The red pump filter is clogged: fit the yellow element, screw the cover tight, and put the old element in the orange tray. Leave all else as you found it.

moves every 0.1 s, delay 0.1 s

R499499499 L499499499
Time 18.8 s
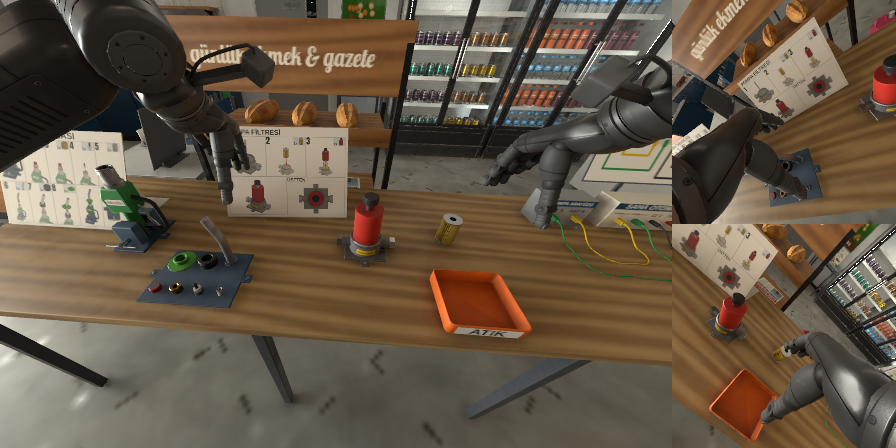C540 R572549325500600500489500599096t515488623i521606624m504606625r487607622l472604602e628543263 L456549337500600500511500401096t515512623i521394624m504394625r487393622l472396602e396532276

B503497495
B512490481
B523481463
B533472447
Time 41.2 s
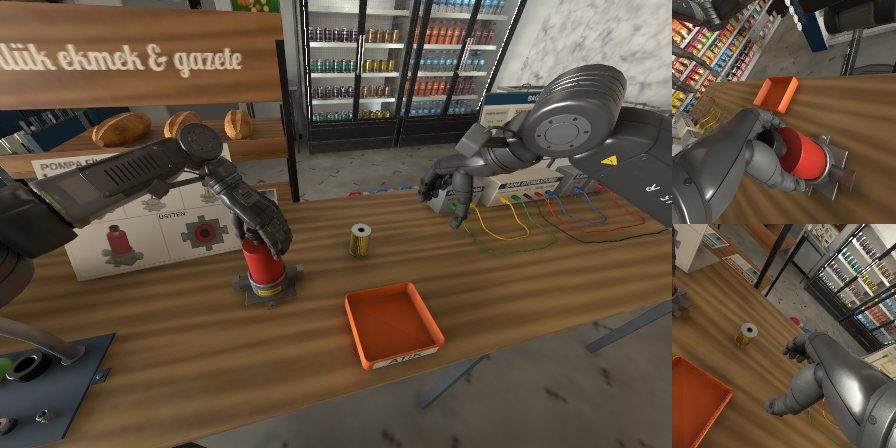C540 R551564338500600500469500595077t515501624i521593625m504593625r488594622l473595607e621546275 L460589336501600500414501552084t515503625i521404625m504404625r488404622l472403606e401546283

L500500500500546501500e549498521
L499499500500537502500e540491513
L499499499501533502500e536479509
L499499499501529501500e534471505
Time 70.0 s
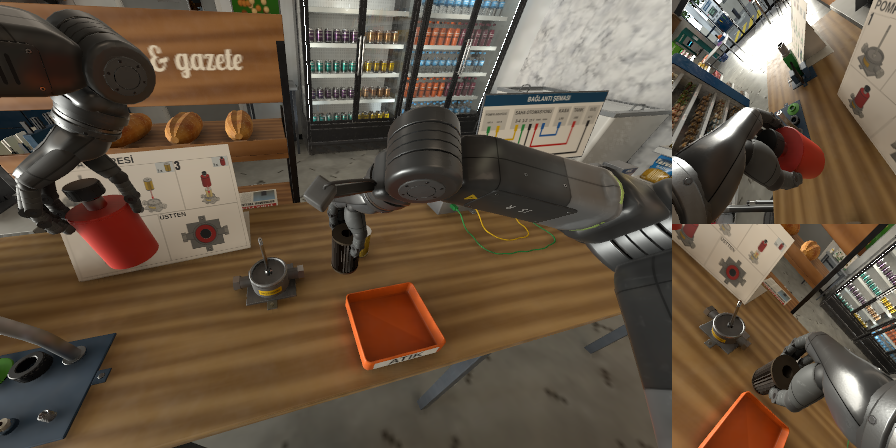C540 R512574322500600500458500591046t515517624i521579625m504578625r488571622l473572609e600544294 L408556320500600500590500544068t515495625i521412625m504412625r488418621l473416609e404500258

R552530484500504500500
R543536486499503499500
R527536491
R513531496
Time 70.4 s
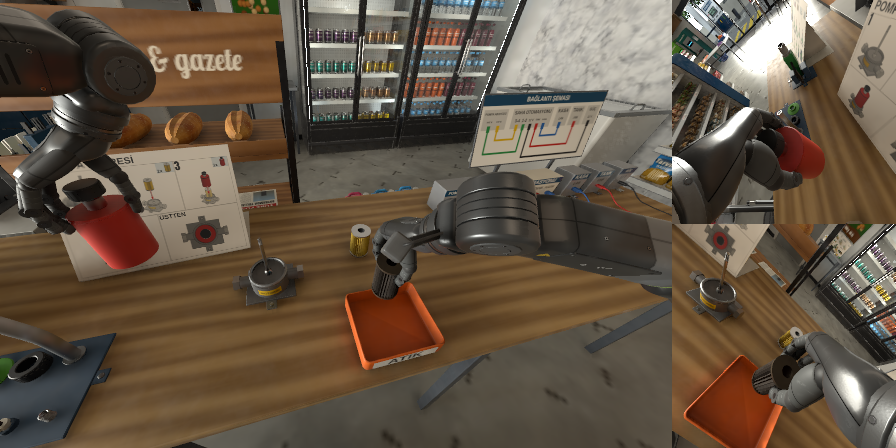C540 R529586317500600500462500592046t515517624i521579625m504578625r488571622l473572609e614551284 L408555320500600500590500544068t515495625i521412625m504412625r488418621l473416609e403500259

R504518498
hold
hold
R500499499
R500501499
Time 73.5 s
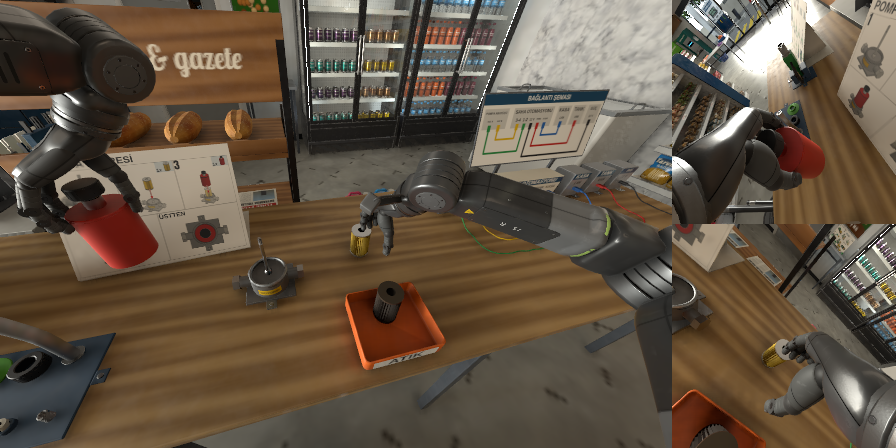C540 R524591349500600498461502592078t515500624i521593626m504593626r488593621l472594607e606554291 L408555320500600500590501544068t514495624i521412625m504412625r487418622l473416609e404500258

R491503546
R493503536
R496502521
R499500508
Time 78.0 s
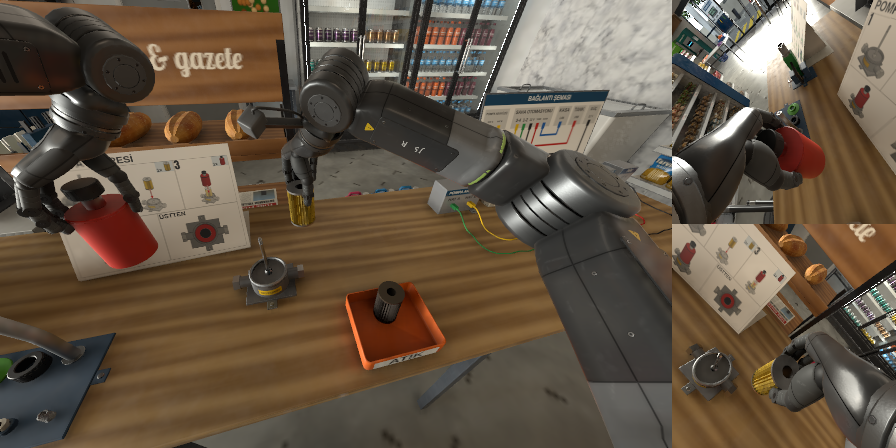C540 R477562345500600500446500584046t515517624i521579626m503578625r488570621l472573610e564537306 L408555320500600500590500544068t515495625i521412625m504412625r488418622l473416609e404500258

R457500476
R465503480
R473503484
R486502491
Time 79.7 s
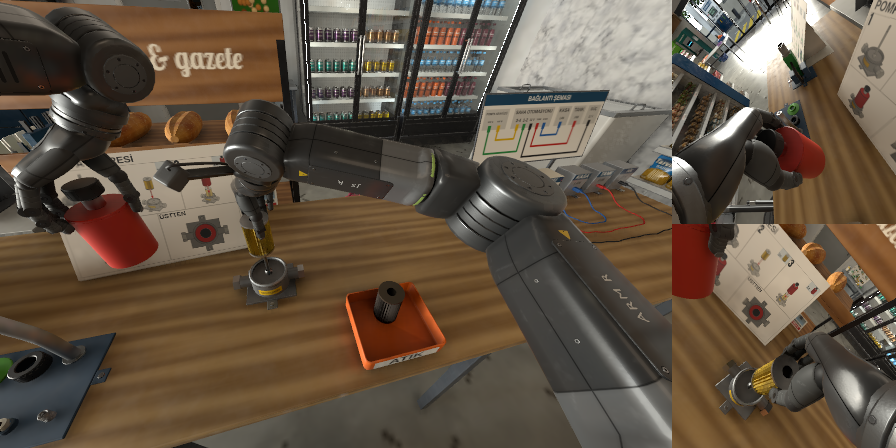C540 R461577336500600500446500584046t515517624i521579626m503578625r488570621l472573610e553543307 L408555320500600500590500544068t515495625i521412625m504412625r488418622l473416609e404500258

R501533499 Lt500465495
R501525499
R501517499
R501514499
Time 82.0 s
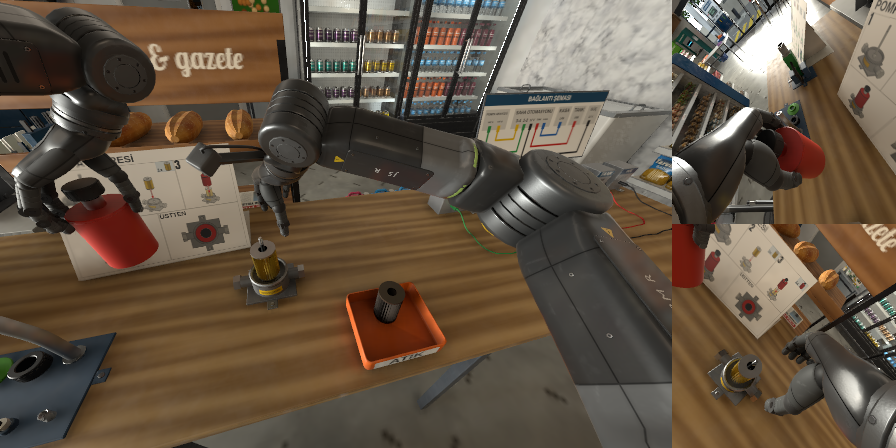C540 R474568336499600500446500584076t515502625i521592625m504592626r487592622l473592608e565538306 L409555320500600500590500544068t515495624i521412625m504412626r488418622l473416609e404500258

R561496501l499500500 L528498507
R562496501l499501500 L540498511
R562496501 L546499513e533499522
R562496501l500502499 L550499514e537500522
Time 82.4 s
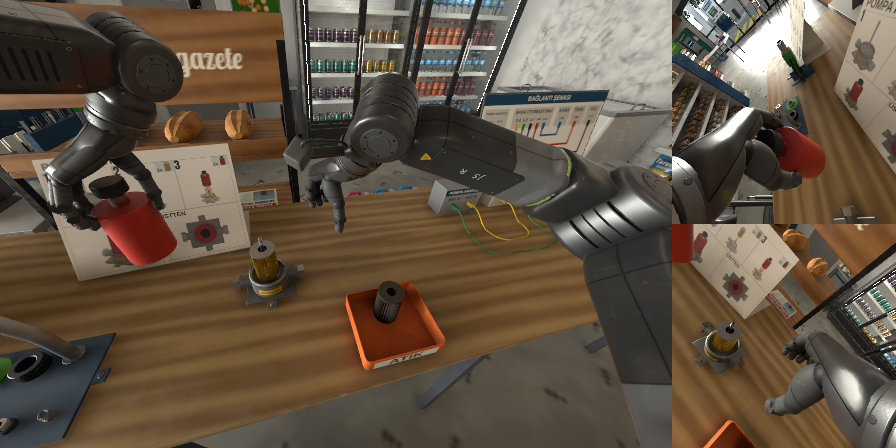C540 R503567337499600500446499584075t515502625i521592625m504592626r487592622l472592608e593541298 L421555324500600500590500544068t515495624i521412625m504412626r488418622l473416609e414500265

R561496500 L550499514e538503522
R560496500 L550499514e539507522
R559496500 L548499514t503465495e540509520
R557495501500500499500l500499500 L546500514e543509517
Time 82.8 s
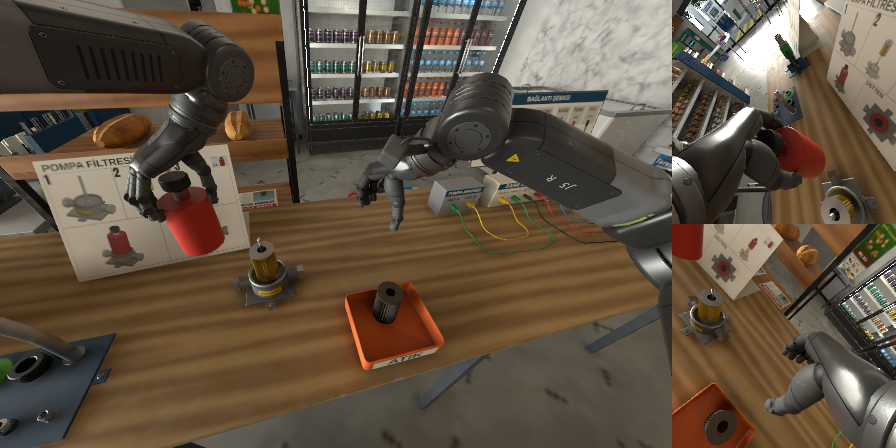C540 R525566337499600500446500584075t515502625i521592625m504592626r487592622l472594607e607544289 L439556330499600499590501544068t515495624i521412625m504412626r488418622l473416609e425501272

R553496501 L542500512e545507512
R544496500l500499501 L536499510e542506508
R533497499 L528498507501501499500r500501500e534505505
R517497499l501499501 L514498504e520503502
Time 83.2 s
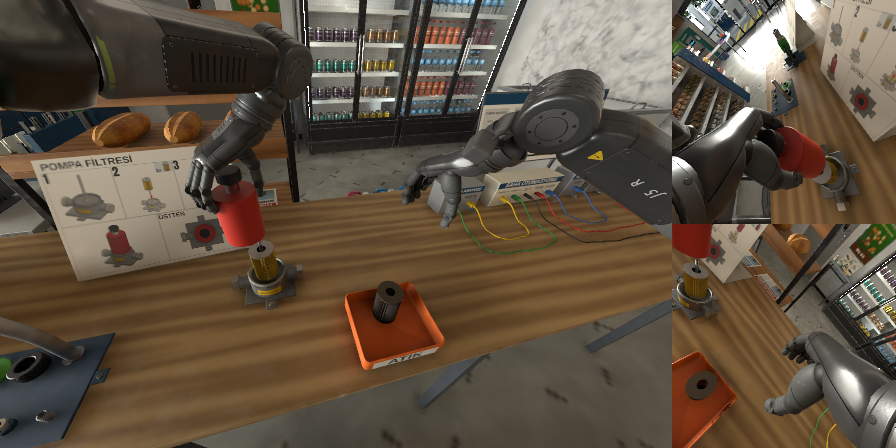C540 R547565338500600500446500584075t515502625i521592625m504592626r487592622l472593608e619547276 L457556335499600499590501544068t516495625i521412625m504412626r488419622l473416609e443504278

R505498499l500501500
hold
R498498499
hold
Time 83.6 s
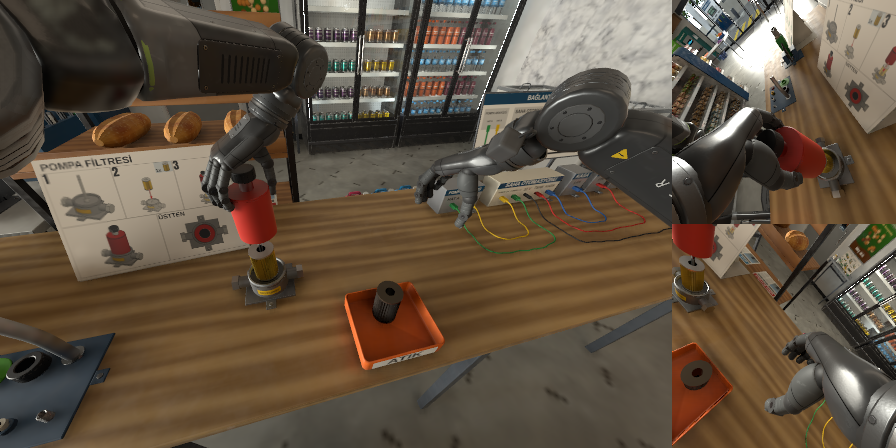C540 R551564338500600500446500584075t515502625i521592625m504592626r487592622l472593608e621548274 L460556336500600500590500543068t516495625i521412625m504412626r488418622l473416609e448504278

hold
L499498498
L497498498
hold
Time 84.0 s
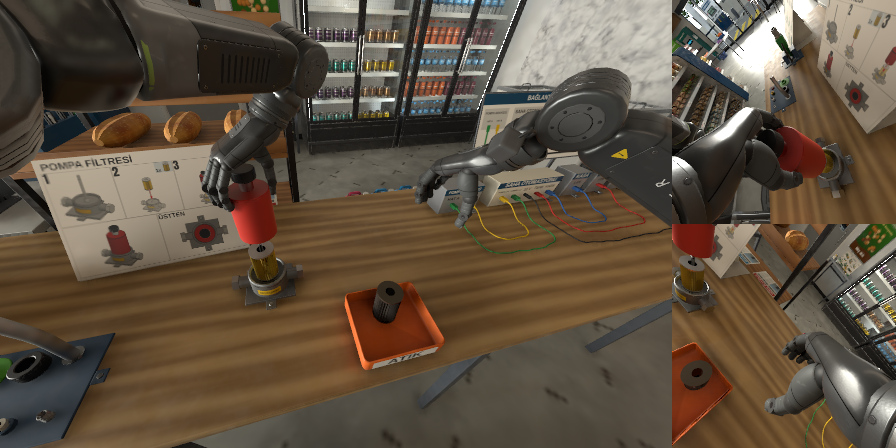C540 R552564338500600500446500584075t515502625i521592625m504592626r487592622l472594608e621548274 L460556336500600500590500543068t516495625i521412625m504412626r488418622l473416609e447504278

hold
Lt500465495r501502500
hold
L499505498500499500500
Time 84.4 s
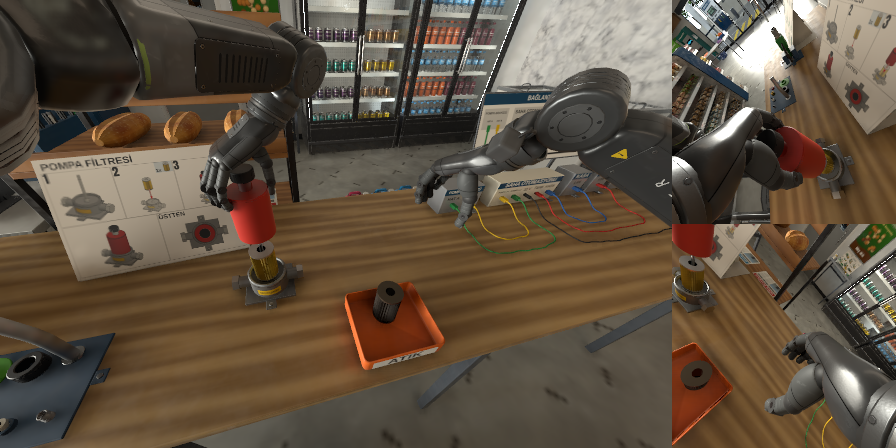C540 R551564338500600500446500584075t515502625i521592625m504592626r487592622l472594608e621548274 L460556336500600500590500543068t516495625i521412625m504412626r488418622l473416609e447504278

L499518498500497501500e492512509
L498530498500495501500e486520515
L498535499500493500500e487523516
L498536499500489500500e494522514
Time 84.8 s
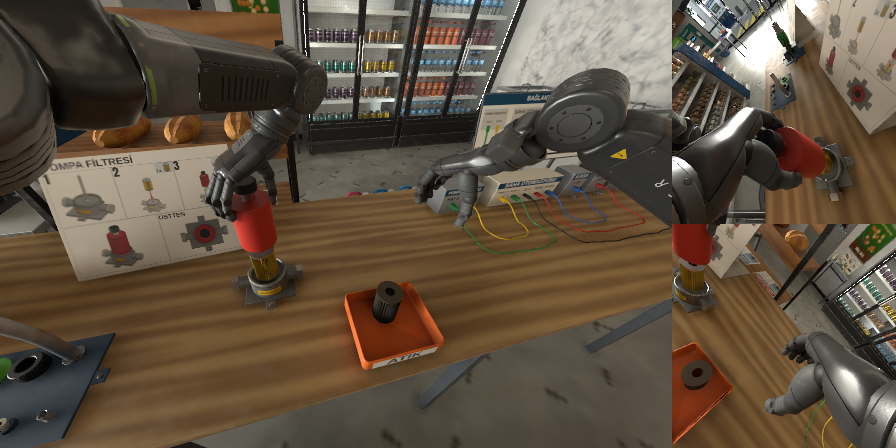C540 R551564338500600500446500584075t515502625i521592625m504592626r487592622l472594608e621548274 L460564336499600500588501547068t515495625i521412625m504412626r488418622l473416609e444508281

L500535498500483500500e498526516
L500532498500480499500e497528516
L499526499500482499500e496525512
L498519499500488500500
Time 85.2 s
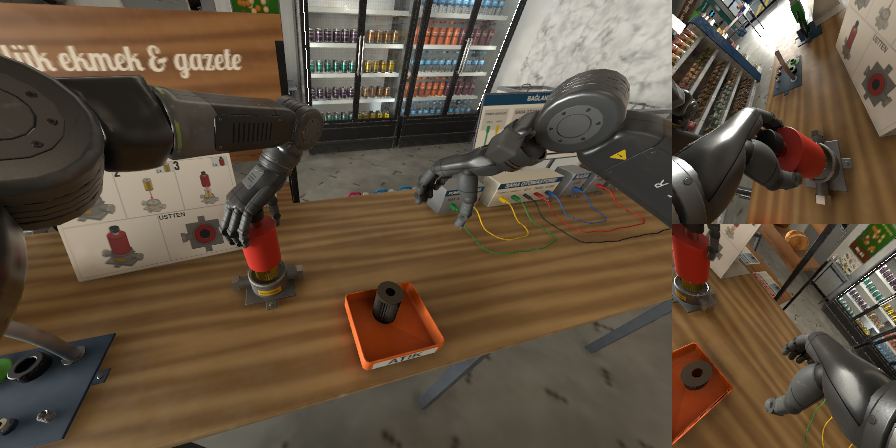C540 R551564338500600500446500584075t515502625i521592625m504592626r487592622l472594608e621548274 L460579336499600500576501565068t515495625i521412625m504412626r488418622l473416609e441518287

L499514498
L499511498
L499511498
L499510498500500499500
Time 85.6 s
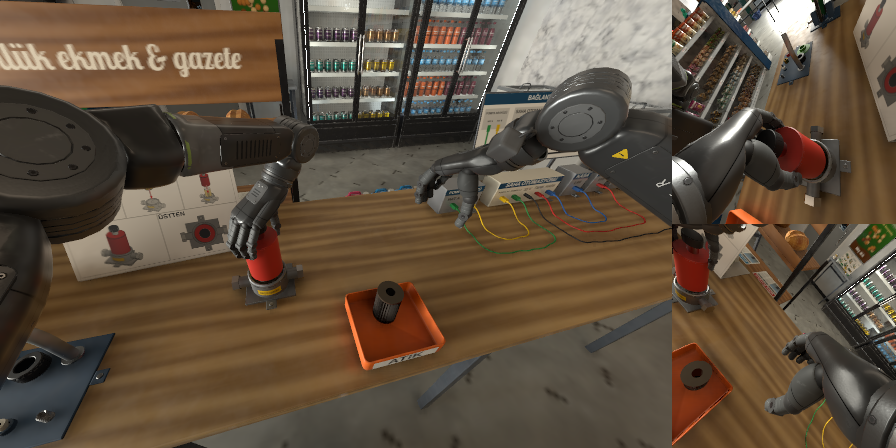C540 R552564338500600500446500584075t515502625i521592625m504592626r487592622l472594608e621548274 L460587336499600499569501573068t515495625i521412625m504412626r488418622l473416609e440524289

L499504499
hold
hold
L500500498500506500500
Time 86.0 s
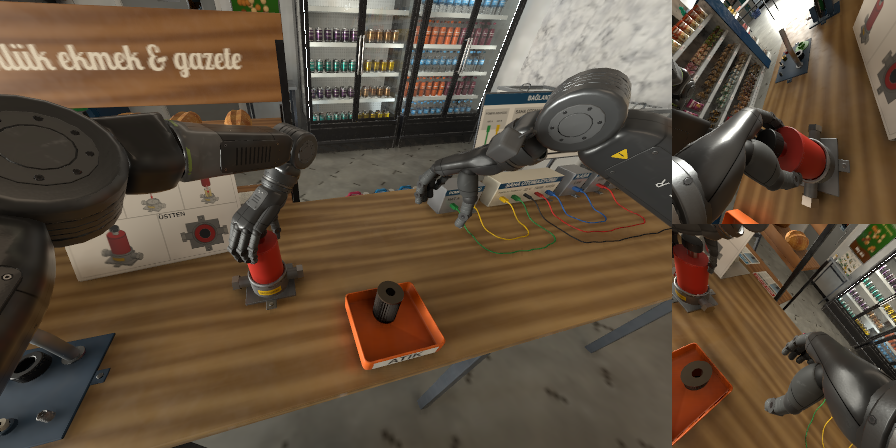C540 R552564338500600500446500584075t515502625i521592625m504592626r487592622l472594608e622548274 L459589336500600500568500573068t515495625i521412625m504412626r488418622l473416609e440524290

L501500498500513500500
L501500499500522500500
L501500498500531500500e498485493
L501500498500542500500
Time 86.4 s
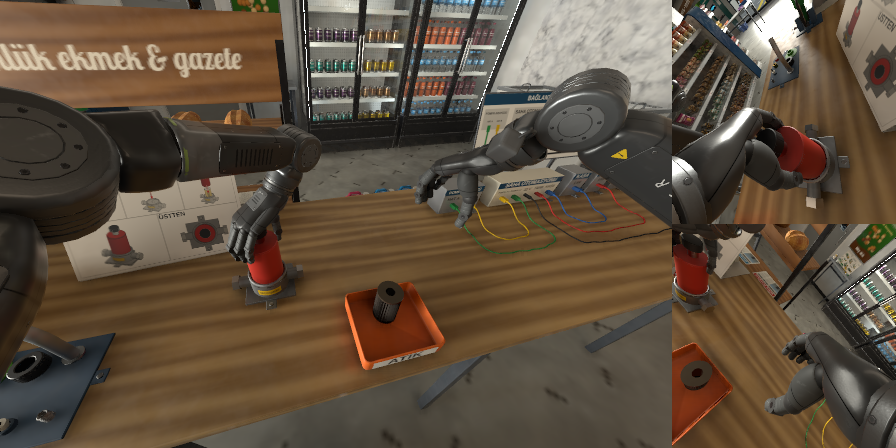C540 R552564338500600500446500584075t515502625i521592625m504592626r487592622l472594608e622548274 L460589336500600500583500556068t516495625i521412625m504412626r488418622l473416609e439520288

L501500498500551500500
L501500498500556500500e470488489
L502500497499558500500e458499491
L502500497499557500500
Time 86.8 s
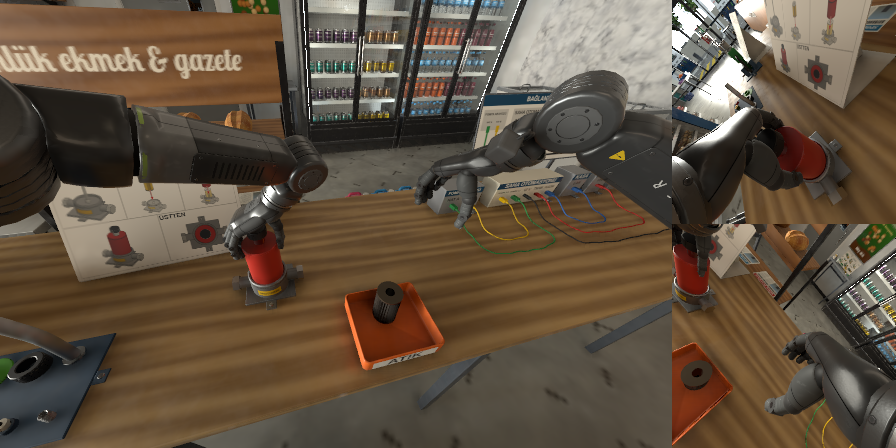C540 R552565338500600500446500584075t515502625i521592625m504592626r487592622l472594608e621548274 L460589336500600500599500487068t516494625i521411625m504411626r488418622l473416609e427515283

L502500497500556499500t500466495r500503499
L501500496500557499500
L501500496500557500500e452505478
L501500496500557500500t499468495e452509476
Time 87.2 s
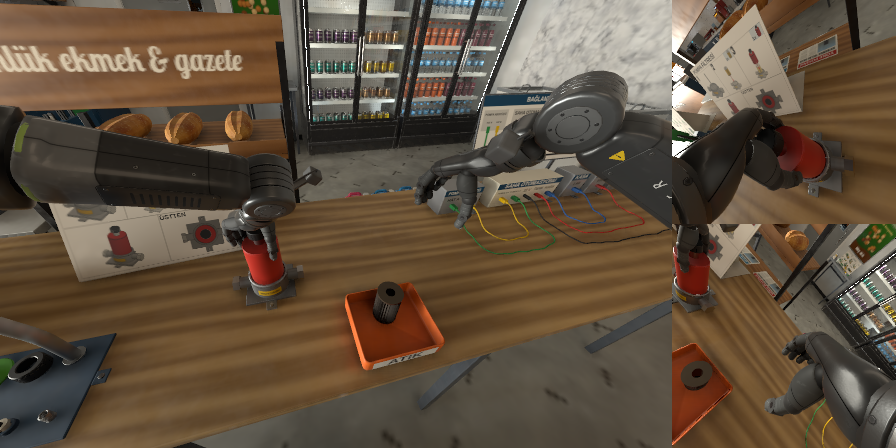C540 R552565338500600500446500584075t515502625i521592625m504592626r487592622l472594608e622548274 L460589336500600500559500420068t516494625i521410625m504411626r488418622l473416609e408516276

L501500495500557499500e453516476
L500500495500553499500e458519478
L500500495500549499500e467519482
L500500496500545499500e475519487
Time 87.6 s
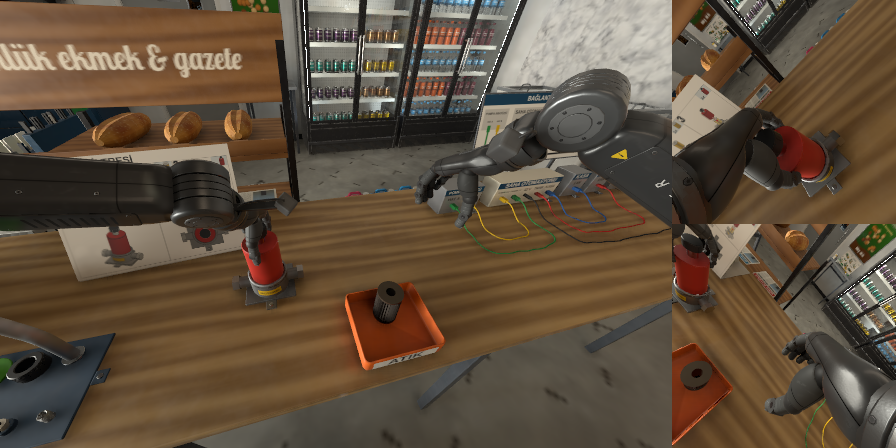C540 R552564338500600500446500584075t515502625i521592625m504592626r487592622l472594608e622548274 L460589336500600500487500401068t514493625i521410625m504410625r487417622l473416609e392522267

L500500496500542499500t502470496
L500500496500540499500e484531499
L500500497500541500500e487543505
L499499497500542500500e493553512
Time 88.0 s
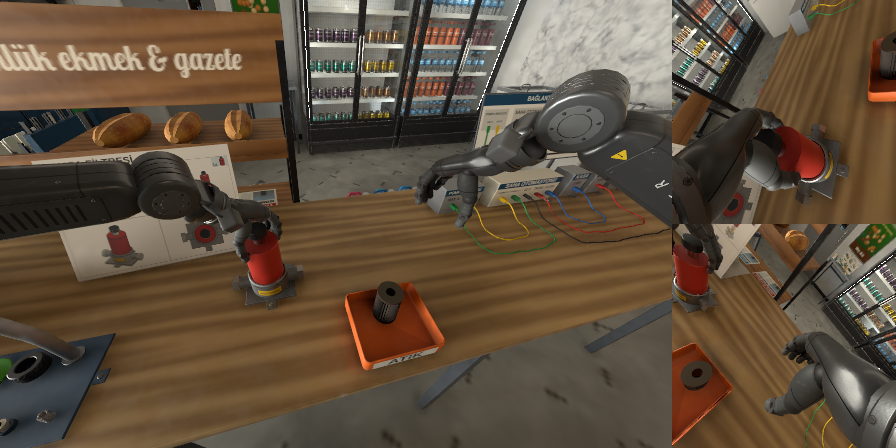C540 R552564338500600500446500584075t515502625i521592625m504592626r487592622l472594608e622548274 L460589335500600500434500425068t513493624i520410625m504410626r487417622l473416609e385534266

L499500497500544500500e503551517
L499500497499548499500
L499500498499552500500
L499500498500555500500t503468496
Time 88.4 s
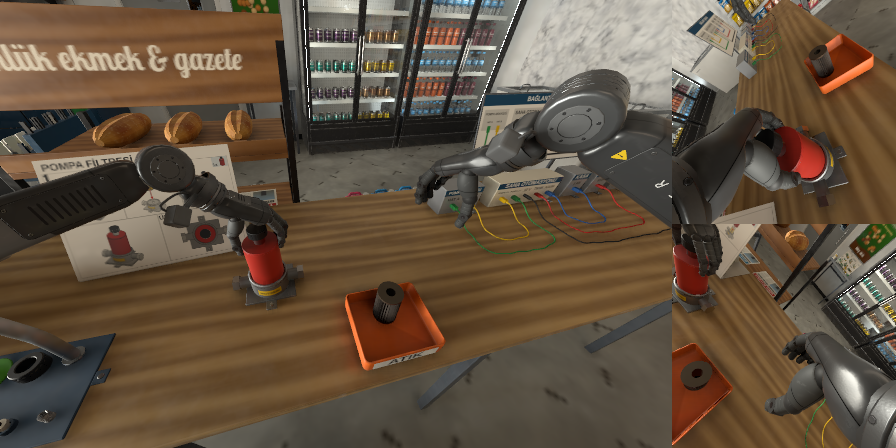C540 R552565338500600500446500584075t515502625i521592625m504592626r487592622l472594608e622548274 L460589336500600500402500481068t513494624i521411625m504410626r487417622l473416609e390550275

L499500498500556500500e542507533
L499500498499557500500e549497533
L499500499499556500500t504467495
L499500499500548500500
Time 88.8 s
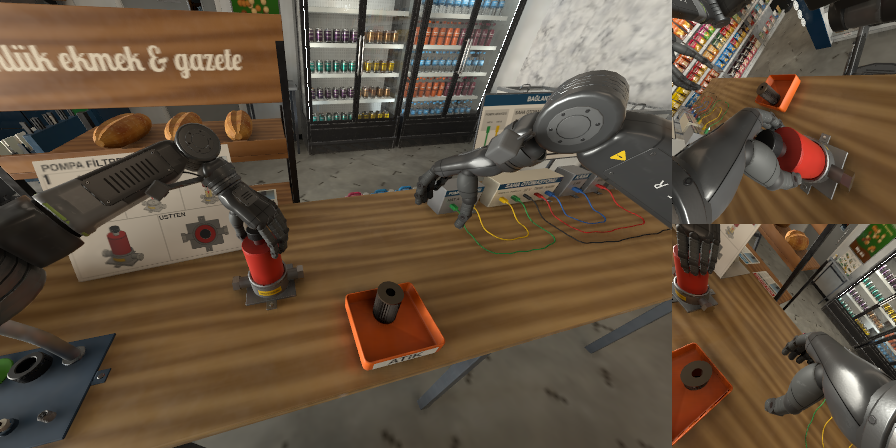C540 R552564338500600500446500584075t515502625i521592625m504592626r487592622l472594608e622548274 L459589336500600500413500549068t514495625i521412625m504411626r487418622l473416609e403551284

L499500498500538500500e538493516
L499500498500534501500e535483512
L499500498500533501500t501465495r500501500e535470508
L500500499499531501500e537466503
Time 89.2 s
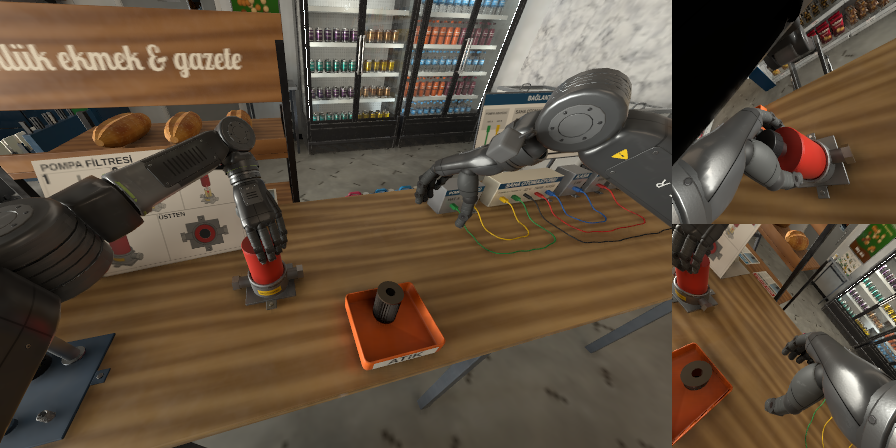C540 R552564338500600500446500584075t515502625i521592625m504592626r487592622l472594608e622548274 L459589336501600500455500589068t516495624i521412625m504412626r488419622l473416609e419547291

L499500499500526501500t500466496i499519499m501509499e533470502
L499499499500517500500e523482501
L498499499500509500500
hold
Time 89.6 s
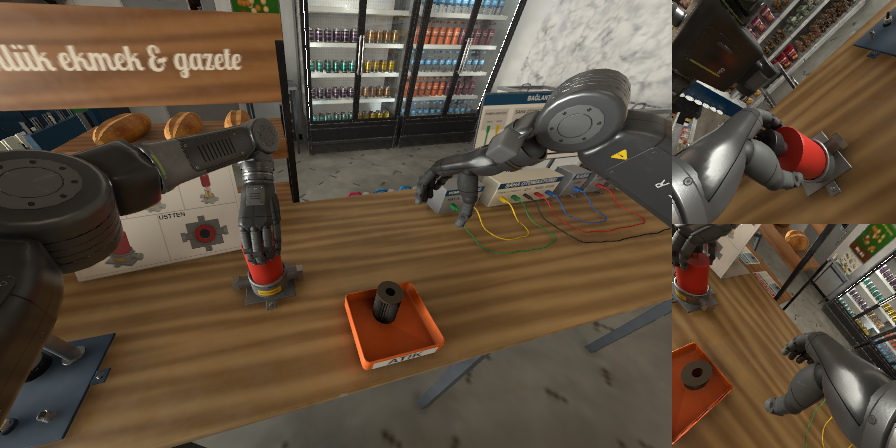C540 R552564338500600500446500584075t515502625i521592625m504592626r487592622l472594608e621548274 L459589336500600500491500600068t516495625i521412625m504412625r487419622l473416609e431534292

hold
hold
L499500498500499500500t500481499i499511500m500506500
L499501498500497500500t500498500i500501500m500501500r500501500
L499501498500496500500t500501500i500499500m500499500r500499500l500499500
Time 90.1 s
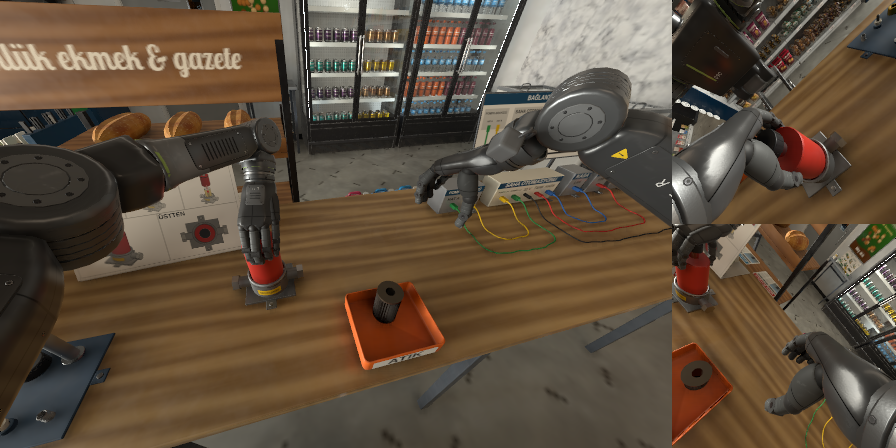C540 R552564338500600500446500584075t515502625i521592625m504592626r487592622l472594608e621548274 L459589336500600500492500600069t515495625i521412625m504412626r487418622l473416609e431534292

L499500499500493500500t501501500i500498500m500498500r500498500l500498500
L499500499500485500500t501501500i500498500m500498500r500497500l500497500
L499500498500474500500t501501500i500497500m500497500r500497500l500497500
L499499498500461499500t500506500i500494500m500494500r500489500l500491498
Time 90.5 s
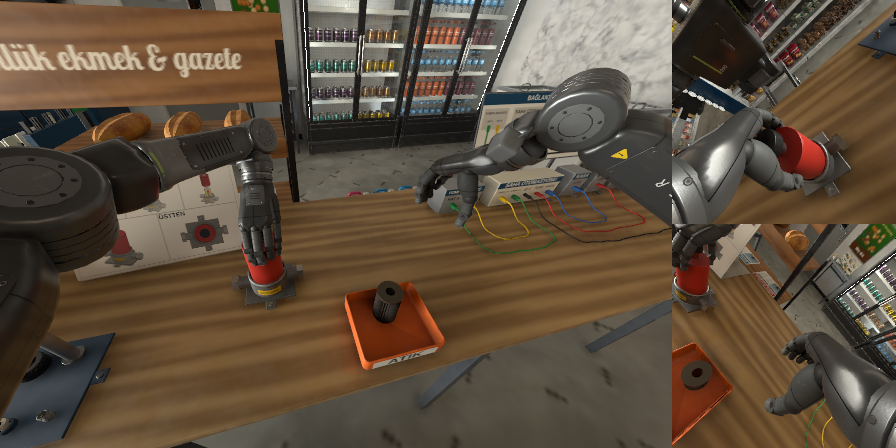C540 R552564338500600500446500584075t515502625i521592625m504592626r487592622l472594608e621548274 L459590336500600500475500597074t516498624i521409625m504409626r487416622l472414609e426535291

L499499497501450499500i500495500m500495500r500488500l500490497e450504485
L499498497501444500500t500503500e440512479
L499498497500442500500
L499498498500442499500
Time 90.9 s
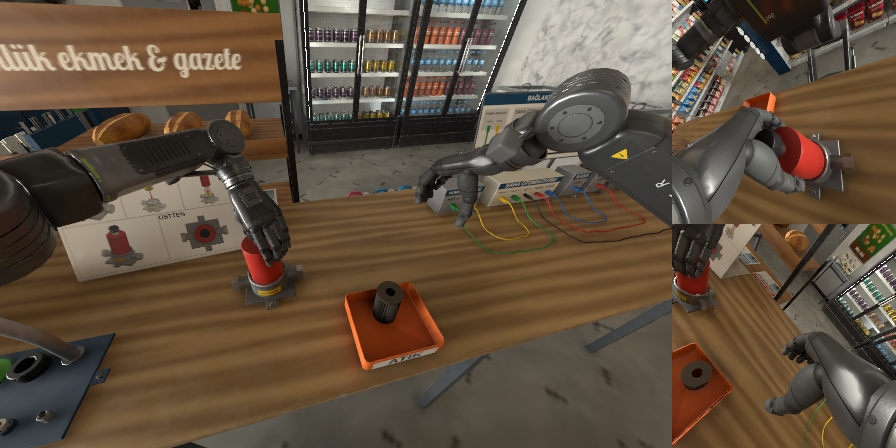C540 R552564338500600500446500584075t515502625i521592625m504592626r487592622l472594608e622548274 L459590335499600500424499565085t515503624i521404625m504404626r487405622l472404606e410537286

L500497498501443499500t500499500
L501497498501444499500e465480465
L501498498501446499500
L501498499501450499500e491464474
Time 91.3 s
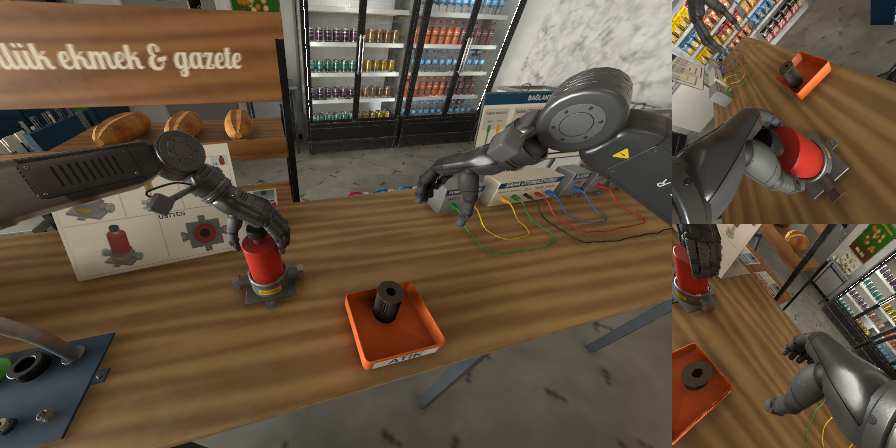C540 R552564338500600500446500584075t515502625i521592625m504592626r487592622l472594608e622548274 L460590335499600499402499480084t515502624i521404625m504404626r487404622l472403606e390530270

L501499498501455499500
L501498499501460500500
L501498499501465500500e532447489
L501498499501470500500
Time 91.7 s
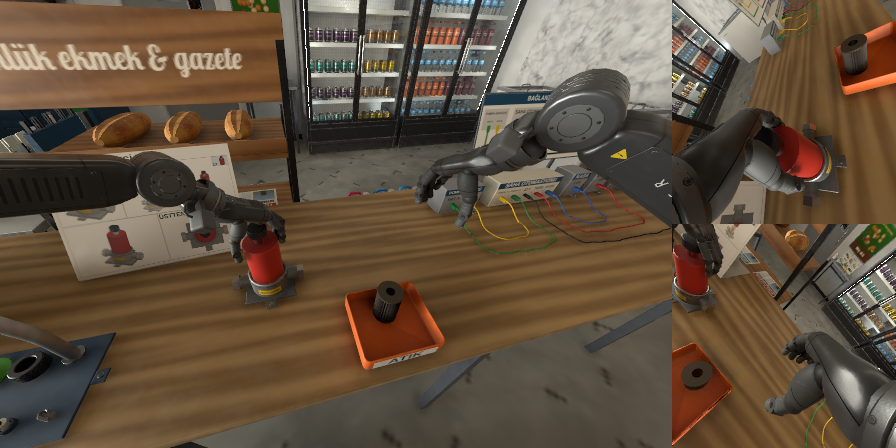C540 R552564338500600500446500584075t515502625i521592625m504592626r487592622l472594608e622548274 L460589335500600500433500426083t515502624i521404625m504404626r487404622l472403606e397510263

L500498499500473500500e537463495
L500499499500472500500e527478499
L499500499500469500500e523486502
L500499500500466500500e519492505
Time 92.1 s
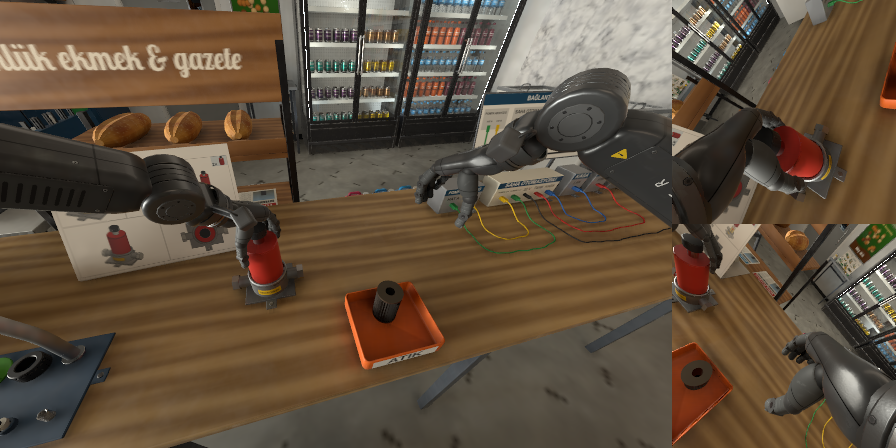C540 R552564338500600500446500584075t515502625i521592625m504592626r487592622l472594608e621548274 L460589335500600500462500407083t515502624i521404625m504404626r487404622l472403606e406500262

L500499500500464500500e513502511
L501499500500458500500e509512519
L500498501501450500500e511520527
L500499501501445500500e514529534
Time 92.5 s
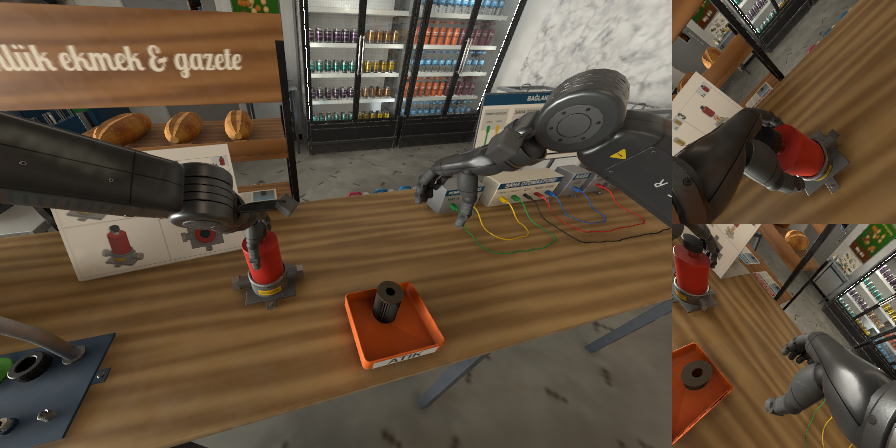C540 R552564338500600500446500584075t515502625i521592625m504592626r487592622l472594608e622548274 L460589335500600500515500401084t515502624i521404625m504404626r487404622l472403606e413500266

L500499500500443500500e522529535
L499500500499443500500e531524531
L499500499499443500500e533524528
L499500499499442500500
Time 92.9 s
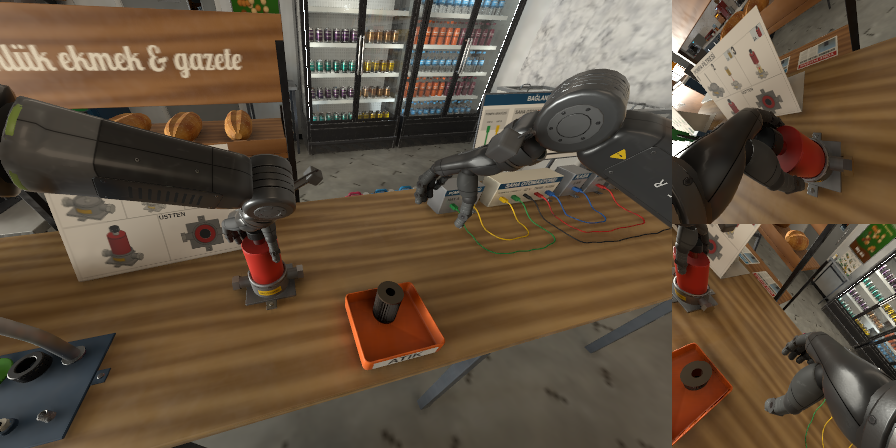C540 R552564338500600500446500584075t515502625i521592625m504592626r487592622l472594608e622548274 L460589336500600501581501441084t515502624i521404625m504404626r487404622l472403606e421510278

L499500499500443500500
L499500499500446500500e529519515
L498500499500452499500e524516512
L498499499500460499500
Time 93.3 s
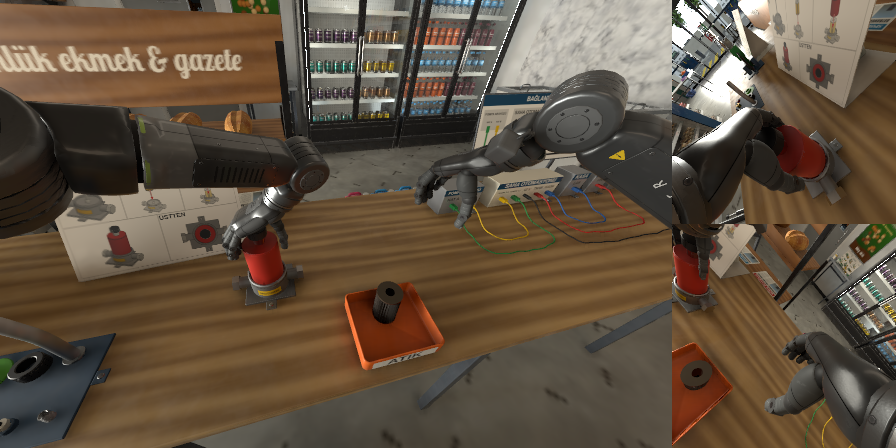C540 R551565338500600500446500584075t515502625i521592625m504592626r487592622l472594608e621548274 L460589336499600500598501519084t515502624i521404625m504404626r487404622l472403606e433519287

L499499499500468500500
L499499499500479500500
L499499499500488500500
L499499499500495499500
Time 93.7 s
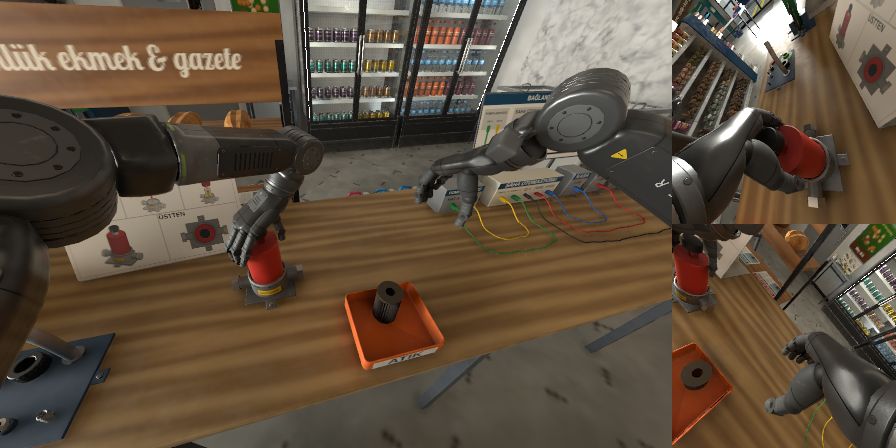C540 R551564338500600500446500584075t515502625i521592625m504592626r487592622l472594608e621548274 L460589336499600500578501562084t515502624i521404625m504404626r487404622l472403606e438524290

hold
L499499498500500500500
hold
L499499499t500498500i500503500m500501500r500501500l500505502
L499499499500501500500t500493500i500508500m500506500r500506500l500511503
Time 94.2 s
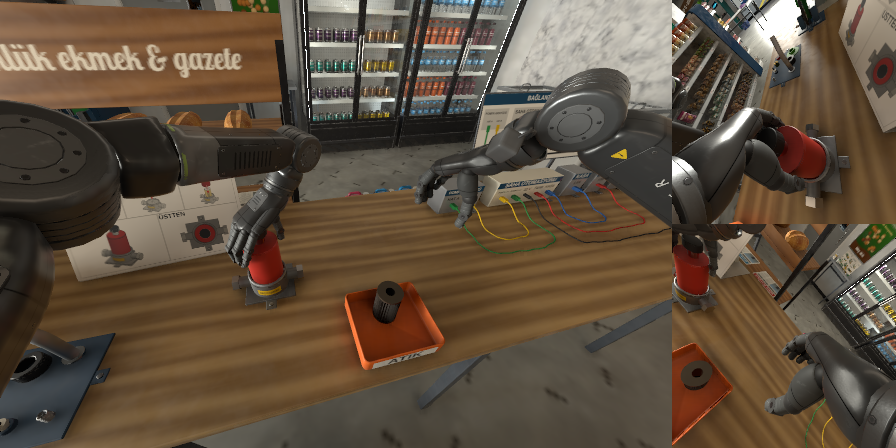C540 R551564338500600500446500584075t515502625i521592625m504592626r487592622l472594608e621548274 L460589336500600500575500566083t515502624i521404625m504404626r487404622l472403606e438525290

L499500499500502500500t499488500i500513500m500511500r500512500
L499499499500504500500i500506500m500511500r500511500
L499499499500508500500t500501500i500501501m500505500r500505500e501495497
L500499499500523500500t500491500i500506500m500501499r500502500
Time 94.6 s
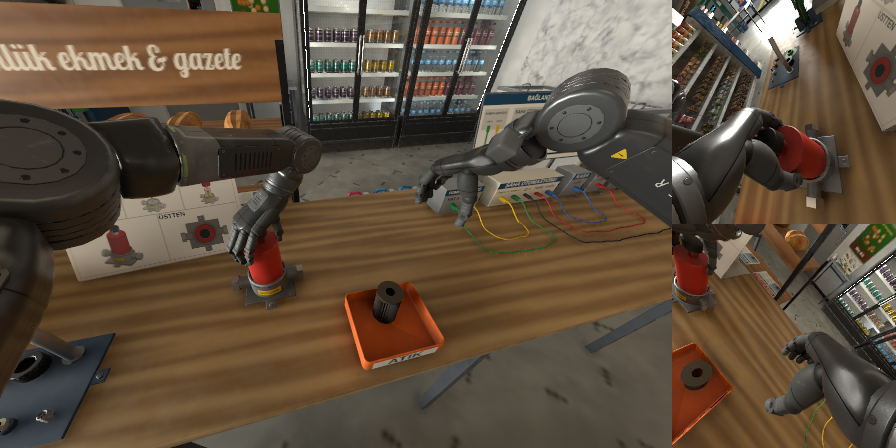C540 R552564338500600500446500584075t515502625i521592625m504592626r487592622l472594608e621548274 L460589336500600499578501562070t515496624i521410625m504412626r487415622l472414609e438524290

L501499499500542499500t501477499i500513500m501504499
L501499499500555499500t501464496i500520499m501508499e483477487
L500498498500557500500t501466495i500521499m501510499
L500499498500558500500t502466495i499523499m501512499r500502500l500502500e465488486
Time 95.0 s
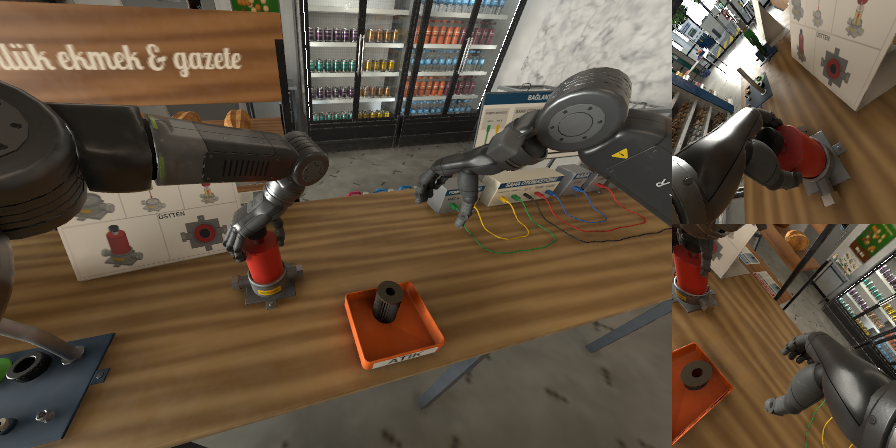C540 R552564338500600500446500584075t515502625i521592625m504592626r487592622l472594608e621548274 L460589336500600500599500517068t515493625i521410625m504410625r487416622l472414609e434518286

L500499498500557500500
L500499498500558499500t502467495
L501499498500557499500
L501499497500557500500r500505499
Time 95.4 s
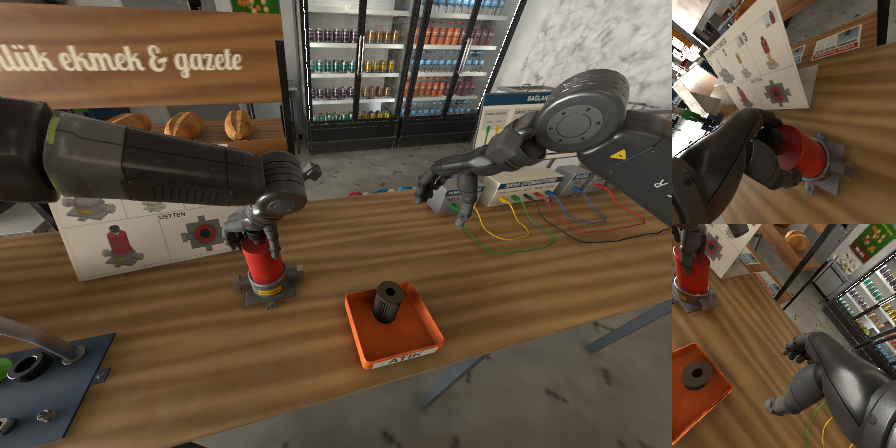C540 R552564338500600500446500584075t515502625i521592625m504592626r487592622l472594608e622548274 L460590336500600500578500438068t515493625i521410625m504410625r487417622l472416609e417514280

L501499497500558500500e450512476
L501499497500555499500
L501499496500552499500i500524498r501503500e461517478
L501499496500547499500e471518484
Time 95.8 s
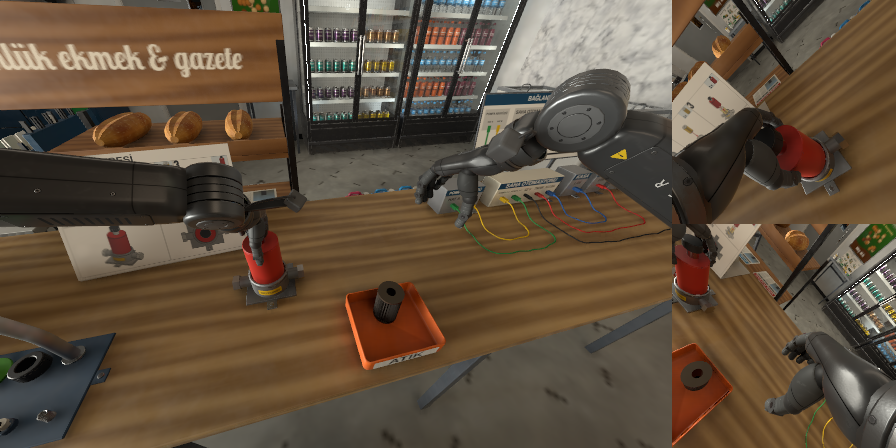C540 R552564338500600500446500584075t515502625i521592625m504592626r487592622l472594608e622548274 L460589335499600500508500400068t514493625i521409625m503410625r487418621l472416609e398519270

L501499497500543499500e477518488
L501499497499540499500
L501499497499539499500t506467495r500504500e486533502
L501499497499539500500e489546508
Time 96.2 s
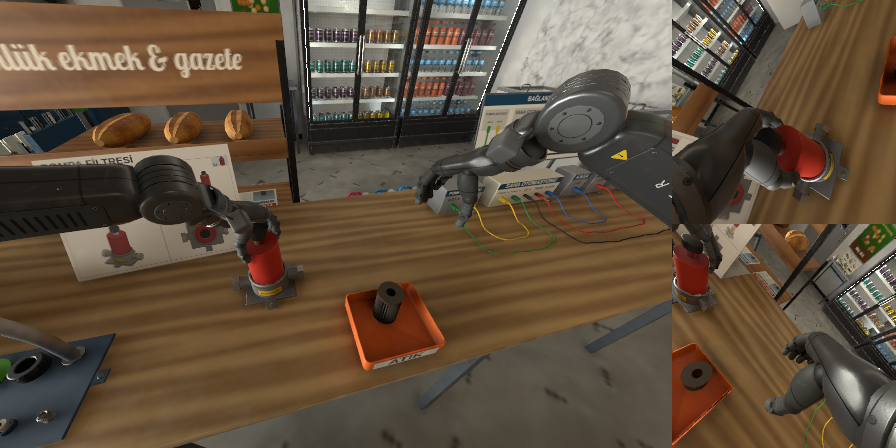C540 R552564338500600500446500584075t515502625i521592625m504592626r487592622l472594608e622548274 L460590335499600501441500419068t513493625i521410625m504410625r487418622l472416609e386530265

L500499497499540500500
L500499496498543499500
L501499496498547499500r501502500
L500499496498551500500
